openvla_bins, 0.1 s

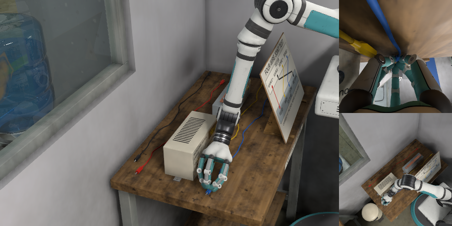R 132 244 1623, -29 94 -19, 17 -14 -97, 5, tips 0 -11 146, 18 2 148, 6 7 145, -6 9 145, -10 -3 145. Base. Camera 1069, -5 -86 -51

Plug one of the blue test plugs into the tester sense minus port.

128 128 128 128 128 128 7 128 129 127 127 128 127 127 127 127 129 127 127 129 128 127 128 128 128
